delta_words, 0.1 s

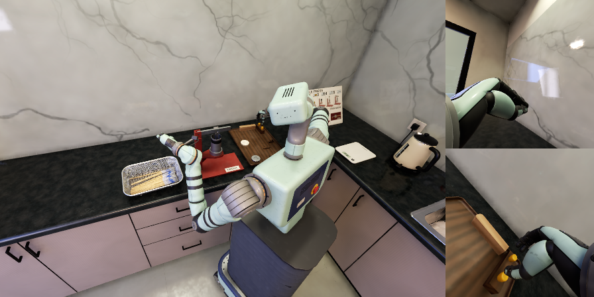R 313 818 1307, -4 100 8, -40 -9 91, 40, tips 12 13 104, 18 66 105, 4 65 105. L -255 601 801, -45 34 82, 78 60 19, 0, tips 11 -38 103, 17 -42 105, 4 -40 105. Base. Camera 918, 3 64 77, 100 -5 0

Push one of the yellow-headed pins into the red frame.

R right 20 down 12 near 6 tipnear 4 cw 3 tipright 2 open 1t500500500i500500500m500500500 L right 26 down 44 away 13 tipnear 1 cw 4 tipright 5t500501500i501502499m499499500 B500500500
